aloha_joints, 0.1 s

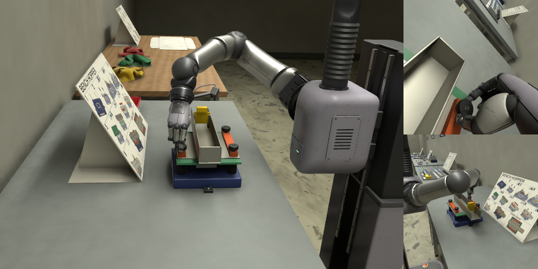R joints 127 53 62 118 -56 -49 -24, 416 -39 107, 0 -2 -100, 24 97 -2, 9, tips 11 24 104, 14 55 105, 6 36 58, -8 34 52. Torso joints 636. Base. Camera 476 884 522, -11 -92 -38, -99 10 4
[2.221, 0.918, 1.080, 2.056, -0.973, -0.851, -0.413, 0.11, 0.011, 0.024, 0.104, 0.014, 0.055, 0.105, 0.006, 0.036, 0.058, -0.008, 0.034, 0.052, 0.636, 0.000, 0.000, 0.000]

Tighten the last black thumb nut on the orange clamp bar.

[2.500, 0.853, 0.842, 2.239, -1.356, -0.675, 0.436, 0.00, 0.015, 0.039, 0.099, 0.016, 0.036, 0.098, 0.006, 0.036, 0.056, -0.008, 0.034, 0.050, 0.635, 0.000, 0.000, 0.000]
